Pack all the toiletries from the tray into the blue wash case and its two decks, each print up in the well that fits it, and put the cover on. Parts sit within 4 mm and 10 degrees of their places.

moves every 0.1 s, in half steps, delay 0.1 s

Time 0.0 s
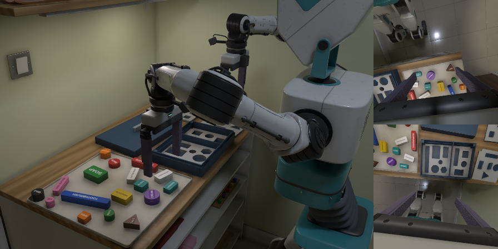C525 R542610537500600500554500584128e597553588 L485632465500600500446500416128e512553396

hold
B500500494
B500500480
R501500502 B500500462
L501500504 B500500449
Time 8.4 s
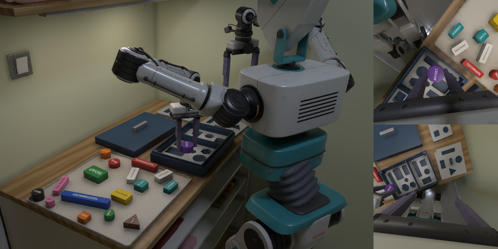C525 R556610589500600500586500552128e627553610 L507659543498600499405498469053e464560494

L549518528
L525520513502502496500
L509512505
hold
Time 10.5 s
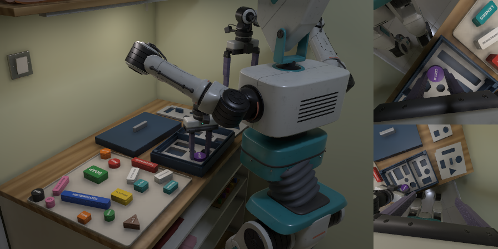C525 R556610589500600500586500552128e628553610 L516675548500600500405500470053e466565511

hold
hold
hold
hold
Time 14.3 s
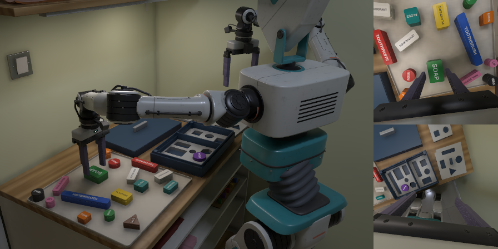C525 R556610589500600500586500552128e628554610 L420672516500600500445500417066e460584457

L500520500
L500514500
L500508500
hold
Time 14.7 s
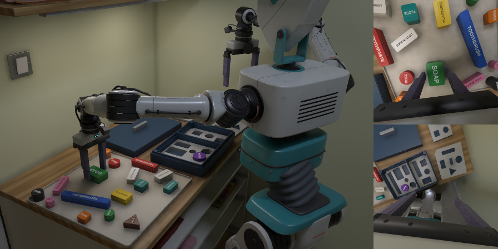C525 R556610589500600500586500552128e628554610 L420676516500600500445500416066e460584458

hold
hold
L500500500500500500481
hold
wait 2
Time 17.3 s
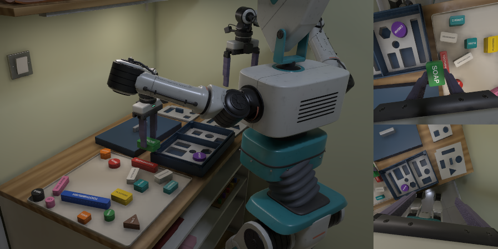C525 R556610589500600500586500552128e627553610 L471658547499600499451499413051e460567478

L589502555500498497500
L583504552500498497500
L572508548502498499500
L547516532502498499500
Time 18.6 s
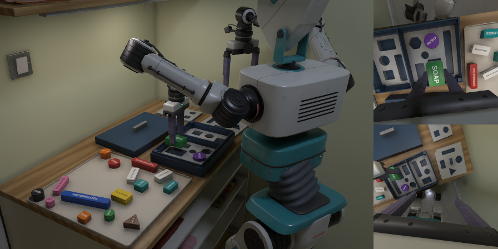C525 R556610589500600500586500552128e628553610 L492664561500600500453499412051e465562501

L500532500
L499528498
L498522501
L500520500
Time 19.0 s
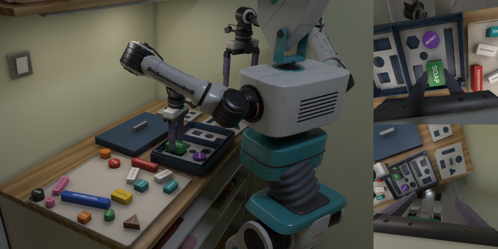C525 R556610589500600500586500552128e628553610 L492670561500600500453500412051e464564503

L500520500
L500516500
L500514500
hold
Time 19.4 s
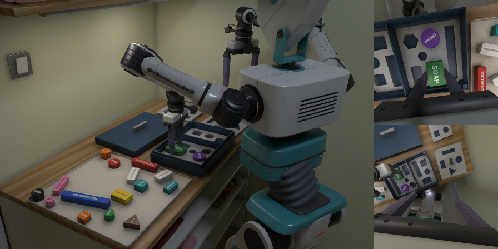C525 R556610589500600500586500552128e628553610 L492674561500600500453500412051e464566504

L500502500
Le496506495
hold
hold
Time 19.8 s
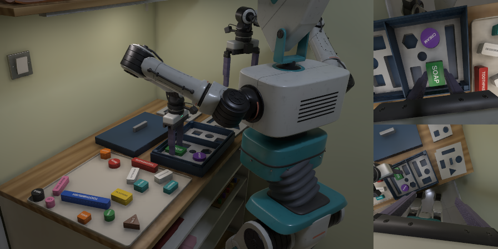C525 R556610589500600500586500552128e628553610 L492675561500600500453500412051e464567504

L500500500500500500510
L500500500500500500507
hold
hold
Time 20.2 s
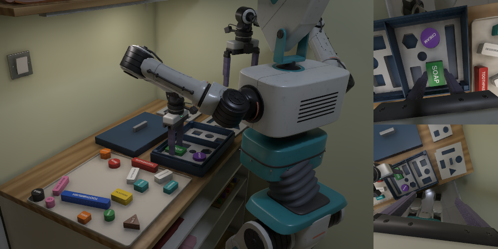C525 R556610589500600500586500552128e628553610 L492675561500600500453500412061e464567504

hold
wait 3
L500488500
L500474500
L500454500500504500500
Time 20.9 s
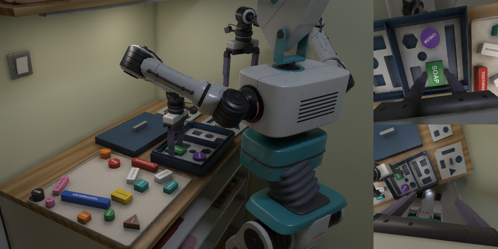C525 R556610589500600500586500552128e627553610 L492673561500600500453500412058e464566503

L492440499503508500500
L465448497507514502500
L435468495510522503500
L414486493511528504500
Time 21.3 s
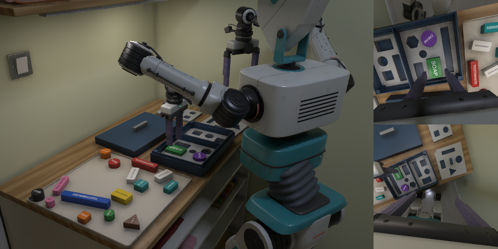C525 R556610589500600500586500552128e628553610 L489663560499600503447502415058e463563496

L403496492512530506500
L403498492511532507500e484538434
L401500490512532509500e489538440
L401500490512532509500e494532446
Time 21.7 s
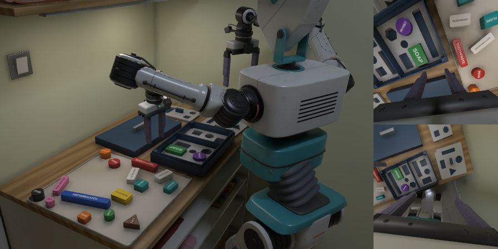C525 R556610589500600500586500552128e628553610 L468661559498599513429508430058e459569480

L401500493513532510500
L403500492511532511500
L401500490511530511500e502512473
L403502492513530513500
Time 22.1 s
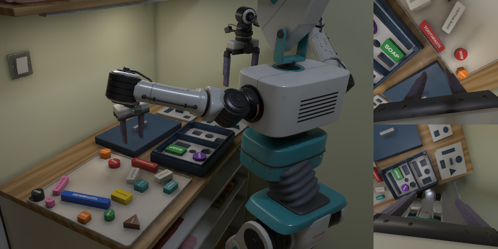C525 R556610589500600500586500552128e628553610 L446661557496597523414508450058e458576470

L405506492511530514500
L417522494510528513500e499508498
L431532496510526513500e498504507
L459532499507518512500e498504507
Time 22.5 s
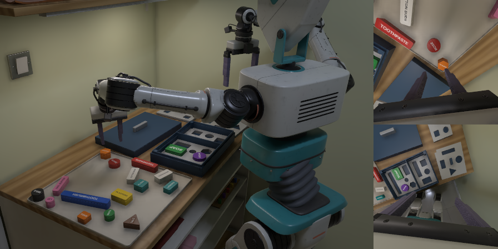C525 R556610588500600500586500552128e628553610 L426663556494594533404504471058e458578468

L484528499503510508500e500502503
L497514500
hold
hold
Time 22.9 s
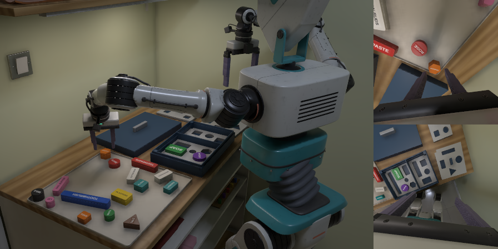C525 R556610589500600500586500552128e628553610 L420669555493593537402500480058e458579469

L500500500
L500502500
L501510502
L504520502e499498508
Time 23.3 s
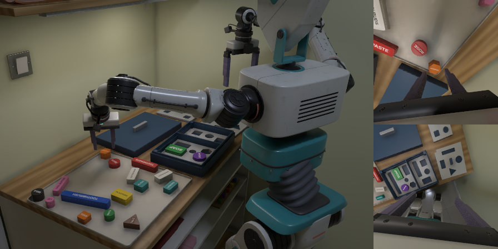C525 R556610589500600500586500552128e627553610 L420670556492593537402500480058e458579469

L503524500e500494510
L501522502e499498511
L500514500e499500506
L500508500e500500503
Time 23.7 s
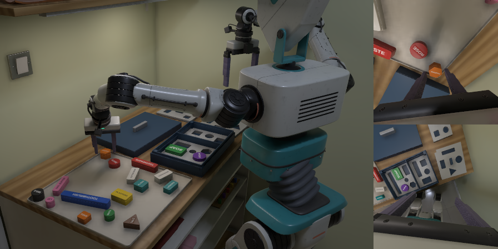C525 R556610589500600500586500552128e627553610 L420674556492593536402500480058e457579471

hold
hold
hold
L500500500500500500478
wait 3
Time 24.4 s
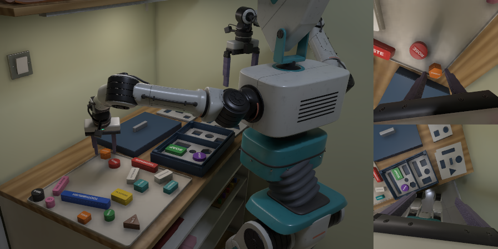C525 R556610589500600500586500552128e628553610 L420675556492593537402500480053e457579472

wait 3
L500500500500500500496
hold
hold
L500486500500500500504
L503468500500502500500
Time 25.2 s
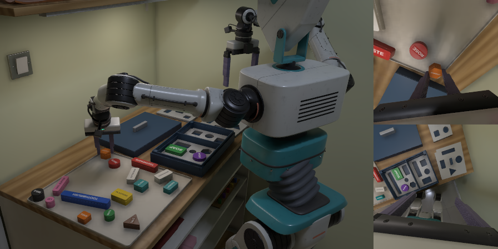C525 R556610589500600500586500552128e628553610 L420674556492593536402500480040e457579471

L521446501500508500500
L542432503500514500500
L571438506500518500500
L595458508500520500500
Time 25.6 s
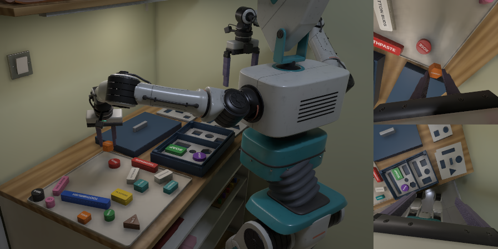C525 R556610589500600500586500552128e628553610 L425664556494593537401499486040e459576466

L606476509500520500500
L610488508500520497500
L611498510500520497500
L611500510499520498500
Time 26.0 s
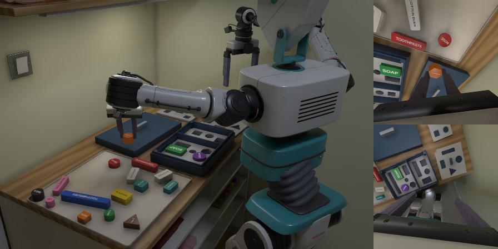C525 R556610589500600500586500552128e627553610 L448657558499593538400499501040e460575461

L611500510499520498500
L611500510502520499500
L611500510502520499500
L610500508499520498500
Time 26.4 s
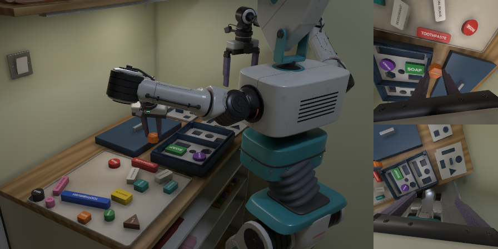C525 R556610589500600500586500552128e627553610 L473657560505593537401499516040e461571464

L612500507499520498500
L611500510502522499500
L611500510502520499500
L610500508500520497500
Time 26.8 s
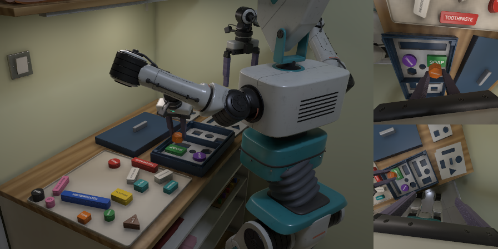C525 R556610589500600500586500552128e627553610 L498657561511593536405499531040e462562475

L605502508499520498500
L592508507500518500500
L562516505502512499500e510498558
L531520504500508497500e495522529
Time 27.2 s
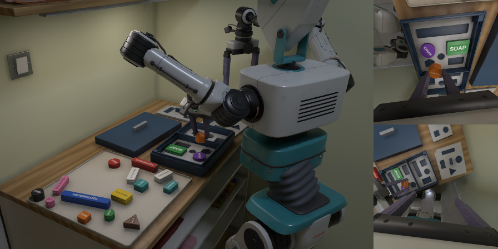C525 R556610589500600500586500552128e627553610 L522659563516593533411499546040e468554497

L511514501e490520510
hold
hold
hold
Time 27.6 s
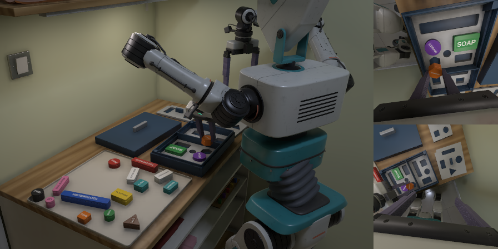C525 R556610589500600500586500552128e627553610 L525661563518593533412500548040e467557498

L496512501
L496524501
L497530500
L497530500
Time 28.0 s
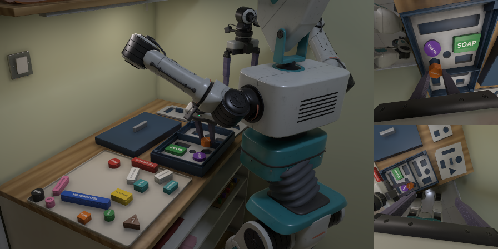C525 R556610589500600500586500552128e627553610 L524664563518593533412500547040e466559501

L500528500
L500524500
L500520500
L500520500
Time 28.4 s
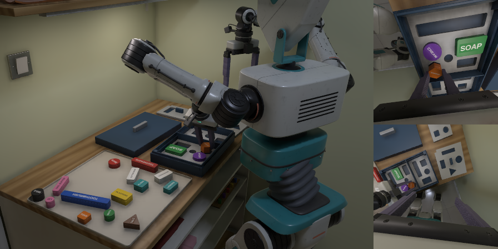C525 R556610589500600500586500552128e627553610 L524670563518593533412500548040e465562503

L497518500
L497514500
hold
hold
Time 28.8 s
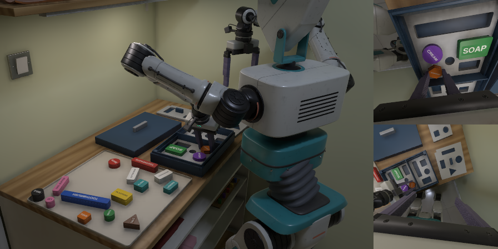C525 R556610589500600500586500552128e628553610 L524674563518593533412500547040e464566505

hold
L500500500501500502510
L500500500501500502508
hold
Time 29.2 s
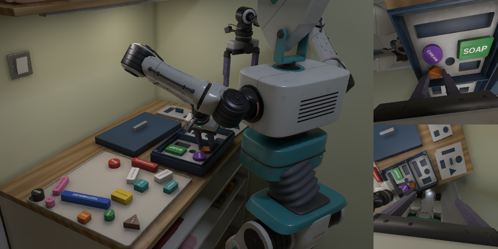C525 R556610589500600500586500552128e627553610 L524674563518593534412499547040e464566505

hold
hold
hold
hold
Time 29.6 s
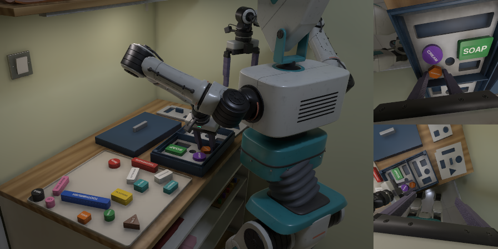C525 R556610589500600500586500552128e627553610 L524674563517593534412499547048e464566505

hold
L500486500
L497470500
L495450496498502501500
L487438490498506504500
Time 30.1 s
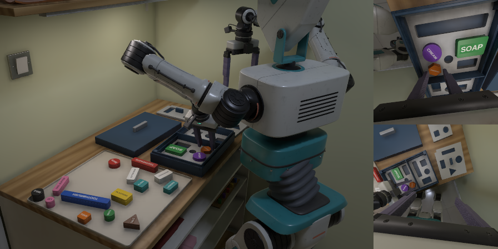C525 R556610589500600500586500552128e627553610 L524667562517593533412499548048e466560501

L462452471499516508500e498472423
L437474448497524510500e483504394
L420490436496526511500e480526379
L413498431495528514500e486546374
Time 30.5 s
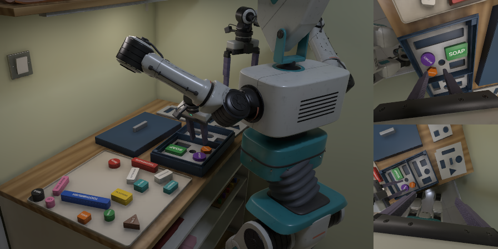C525 R556610588500600500586500552128e628553610 L511660553516594530421494561048e463559479

L412502429495530514500
L416502431495528514500
L437504448496520511500
L455504464496514508500
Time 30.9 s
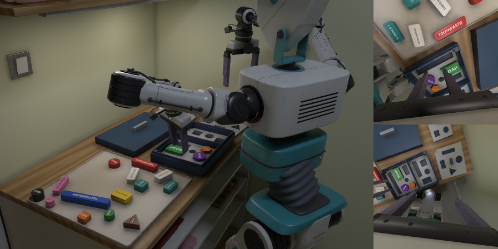C525 R556610588500600500586500552128e628554610 L496660540514596526434490575048e462572457

L462502471496512508500
L465500471496510508500
L464500473496510505500e514646472
L451502462496516508500e531670481
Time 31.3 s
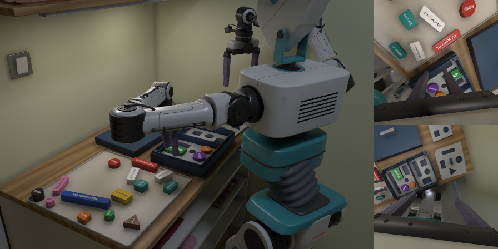C525 R556610588500600500586500552128e628554610 L488660534512597523442488581048e464591446

L428506440493522511500
L414504428493526511500
L410502426493528511500e534530469
L410502426491528512500e523494464
